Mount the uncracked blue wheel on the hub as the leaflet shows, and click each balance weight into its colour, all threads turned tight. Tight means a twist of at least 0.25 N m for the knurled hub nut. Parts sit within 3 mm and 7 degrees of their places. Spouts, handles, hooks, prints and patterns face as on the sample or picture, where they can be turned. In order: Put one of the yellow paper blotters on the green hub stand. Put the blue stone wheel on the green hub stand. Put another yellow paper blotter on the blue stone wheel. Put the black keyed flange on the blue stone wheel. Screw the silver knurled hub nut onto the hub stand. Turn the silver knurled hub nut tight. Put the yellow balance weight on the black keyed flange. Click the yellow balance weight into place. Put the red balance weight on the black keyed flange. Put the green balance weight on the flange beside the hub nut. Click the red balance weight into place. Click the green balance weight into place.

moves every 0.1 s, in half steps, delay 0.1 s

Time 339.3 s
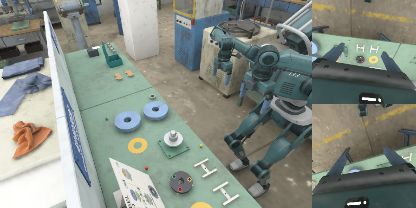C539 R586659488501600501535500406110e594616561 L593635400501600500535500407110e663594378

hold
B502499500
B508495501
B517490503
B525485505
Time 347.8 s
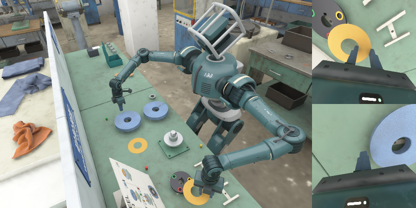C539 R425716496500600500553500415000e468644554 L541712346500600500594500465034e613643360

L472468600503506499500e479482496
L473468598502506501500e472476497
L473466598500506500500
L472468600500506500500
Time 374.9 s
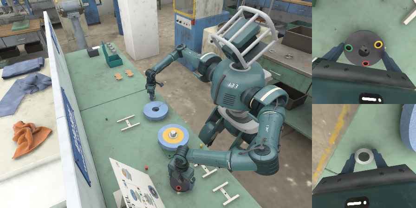C539 R479728540500600500481500402051e538651581 L517726366500600500578500437110e582644340

L500500500500500500485
hold
hold
hold
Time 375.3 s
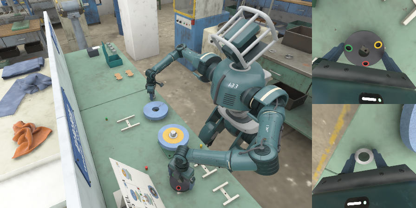C539 R479728540500600500481500402051e538652581 L517726366500600500578500437108e582644340

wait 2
L500490500
L500478500
L497452510500504500500
L495430523500510500500
L494416548500518500500
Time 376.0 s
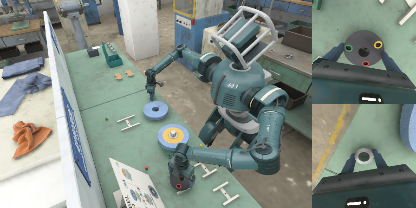C539 R479728540500600500481500402051e538652581 L517721367500600500577500436108e583643340

L495420567500524500500
L491428584500530500500e468462525
L491438588500534500500e462464531
L489442592500536500500e457468537
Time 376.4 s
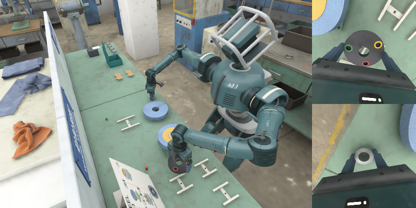C539 R479728540500600500481500402051e538652581 L516706381500600500563500423108e579635343

L490448594500536500500e456476539
L490452597499536502500e455476543
L492456598500538500500e455476547
L491460600500538500500e452480553
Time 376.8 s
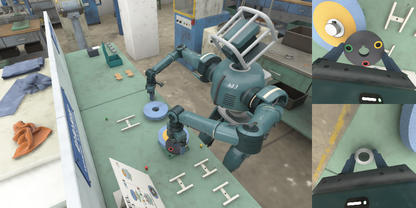C539 R479728540500600500481500402051e538652582 L514696401500600499541500409108e570630351

L489468599500538500500e452486555
L490488585500532500500e457496551
L492508568502526501500e465506542
L496518537502514501500e478512524
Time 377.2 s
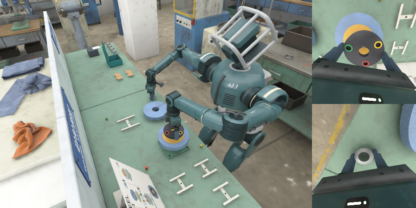C539 R479728540500600500481500402051e538652581 L511693421500600500514500401108e559628364

L499518513e493508508
L500510500500500500500
hold
hold
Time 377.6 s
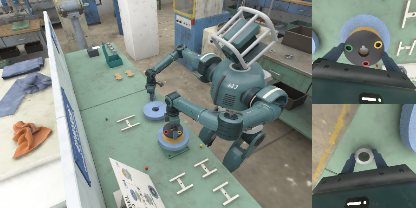C539 R479728540500600500481500402051e538652582 L511696423500600500512500401108e557629365

hold
L501498498
L502500497
L503506499499500502500
L502510501
L502514501
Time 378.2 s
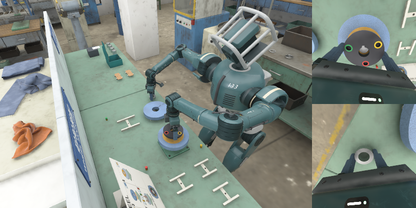C539 R479728540500600500481500402051e538652582 L511697422500600500512500401108e558630365

L500516500
L500518500
L500518500
L500514500
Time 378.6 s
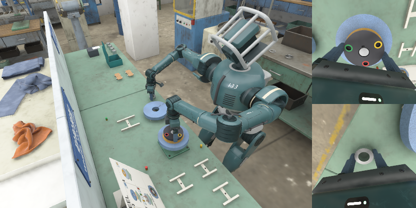C539 R479728540500600500481500402051e538652582 L511702422499600500512500401108e557632365

L500512500
hold
hold
L500498500500500500500
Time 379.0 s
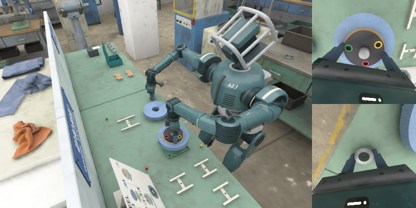C539 R479728540500600500481500402051e538652582 L511705422499600500512500401108e557633365

L500504500500500500510
hold
R500498500 L500502500
R500488500 L502490501
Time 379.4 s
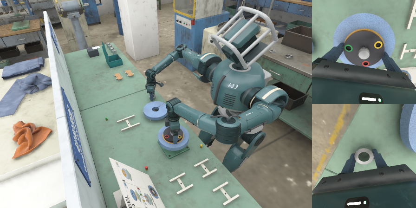C539 R479728540500600500481500402051e538652581 L511705422499600500512500401110e557634365

R499474497 L503474499
R505452480 L505446496
R512436458 L513428489500500500460
R518440427 L543442468500500500460
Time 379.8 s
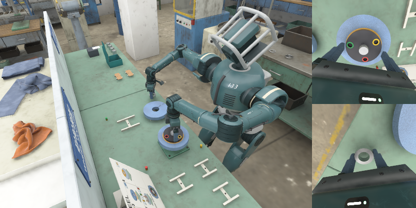C539 R480719536500600500481500402051e538652582 L513695422499600500512500401105e559629364

R524456402 L572472443500500500460e563472438
R531466388498500499500 L586500428500500500460e576490425
R532468386 L588518427501500498460e580506427
R531470388497500501500 L590532428499500497460e584516431
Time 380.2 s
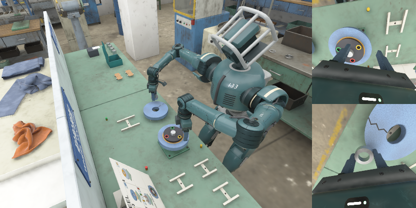C539 R485712518500600500481500402051e531649578 L526692410499600500512500401073e569626353

R531470388e427466447 L587538429498500499463e590518436
R531470388e425456438 L586540431
R531468388498500499500 L585540432
R532470389 L579538436
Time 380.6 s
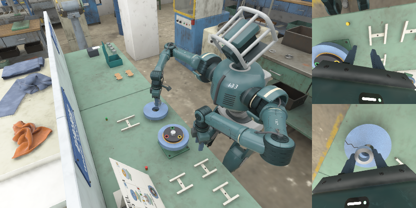C539 R492705493500600501481501402051e512640564 L547701394499600500512500401033e593632337

R533470387 L569532444
R533470387497500501500 L550524460
R532470389 L532516475
R531470390497498498500e459464393 L514508488
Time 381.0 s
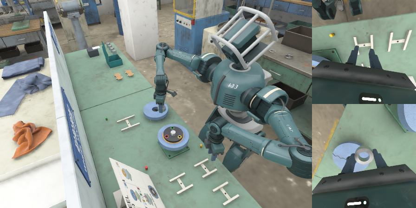C539 R498700472500600501480501402051e501634549 L557706386499600500512500401032e607636332

R531470390e469464390
R532468389e477468388
R531470390e486474388
R531472390e494478391
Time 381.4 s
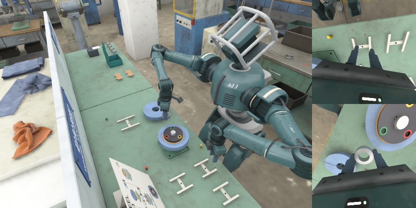C539 R504694450500600501481501402051e494627525 L559707385499600500512500401032e609637332

R533476391e501484391
R531494402498500499500e506494401
R525512420
R513526452
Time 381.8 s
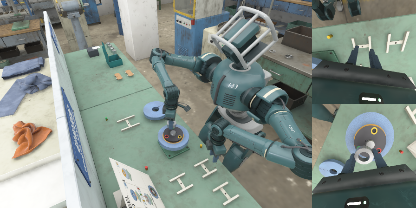C539 R510691428500600500481500402051e494623502 L559707385499600500512500401032e609637332

R505526480
R499518497
R499506502
hold
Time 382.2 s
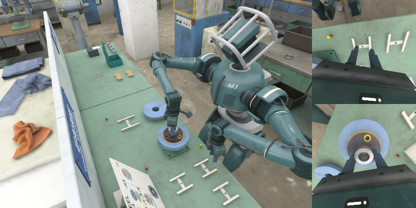C539 R511695424500600500481500402051e494626495 L558707385499600500512500401032e609637332

hold
R499500502502500501500
R499502502
R500508500502500501500
R502512501
R502512501
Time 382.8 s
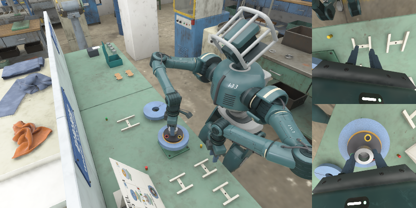C539 R511696424500600501481501402051e494626495 L559707385499600500512500401032e609637332

R500510500500506500500
R500508500498530499500
R502506501498558499500
R502502501498584499500
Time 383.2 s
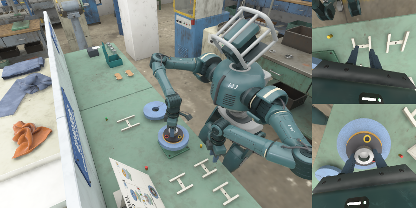C539 R511698424500600501468501405051e494627494 L559707385499600500512500401032e609637332

R502502501498598499500e504482500
R501502503498604499500
R501502503498604499500
R501502503498604499500e507480500
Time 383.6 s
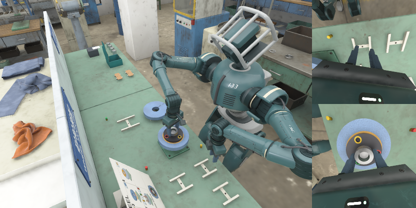C539 R511698424500600501420500440051e495624494 L559707385499600500512500401032e609637332

R501502503498602499500
R501502503501594498500
R501502503501578498500
R501502503501548498500
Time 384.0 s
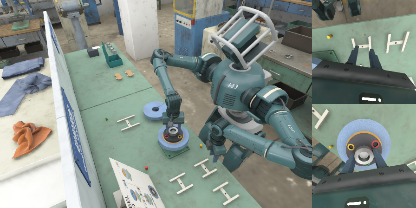C539 R511698424499600500400499507051e496621494 L559707385499600500512500401032e609637332

hold
hold
hold
R501504503501500498511
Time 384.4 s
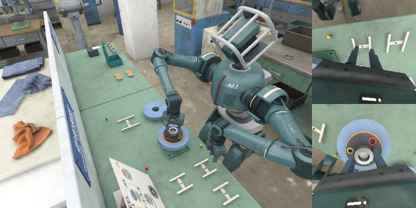C539 R511698424499600500404499528051e497620493 L559707385499600500512500401032e609637332

hold
hold
hold
R500492500
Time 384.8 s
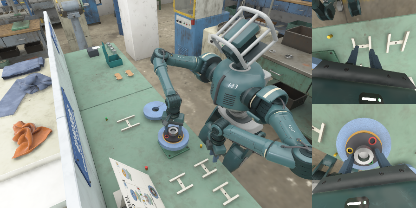C539 R511699424500600500404500528062e496620493 L559707385499600500512500401032e609637332

R500478500
R494470499495500501500
R484474495489500503500
R480488495486500503500
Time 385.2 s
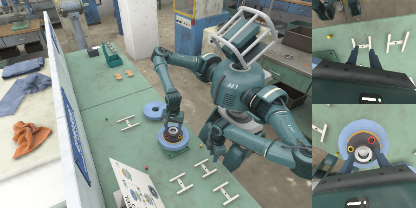C539 R509694424499600497404500528062e497618496 L559707385499600500512500401032e609637332

R483504494489500503500e499498513
R481512486
R470510472
R451510477
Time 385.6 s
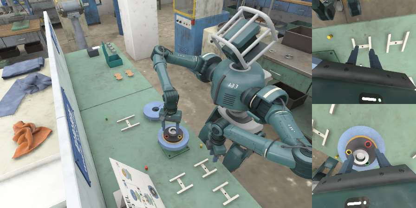C539 R505694421499600492404501528062e496619496 L559706385499600500512500401032e609637332

R438510502
R450510535
R480510560
R517510557
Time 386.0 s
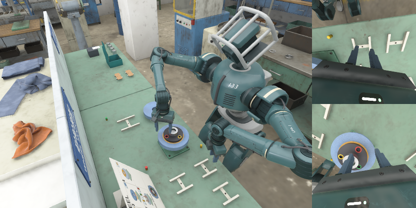C539 R497694426499600491404502528062e495621503 L559707385499600500512500401032e609637332

R549508535
R559508499
R552510461
R517510440
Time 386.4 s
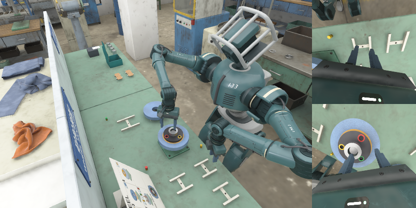C539 R507694427498600492404501528062e496619502 L559706385499600500512500401032e609637332

R476510439e505508445
R445510467
R435510507
R450510540
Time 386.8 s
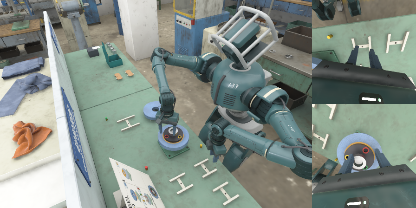C539 R501694419499600492404501528062e496620495 L559707385499600500512500401032e609637332

R479510562
R517508557
R550508537
R561508500
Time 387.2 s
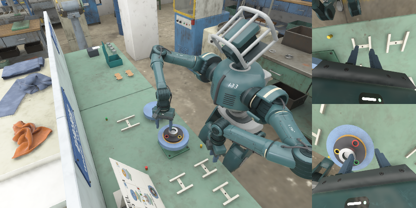C539 R500695429499600491404501528062e495620505 L559707385499600500512500401032e609637332

R552510461
R518510439
R475510441
R447510468
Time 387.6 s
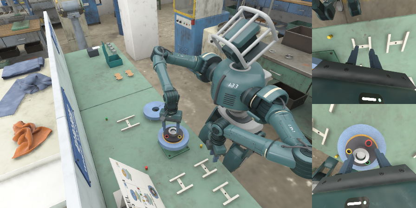C539 R506695420499600492404501528062e496620496 L559707385499600500512500401032e609637332

R433510506e495508511
R448510539
R479510562
R518508560
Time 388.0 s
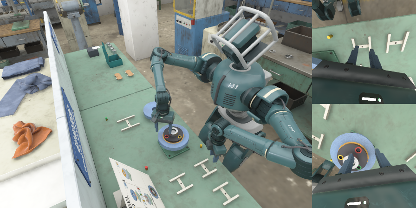C539 R497695425499600491404502528062e495621502 L559707385499600500512500401032e609637332

R550508537
R559508499
R550508460
R517510440
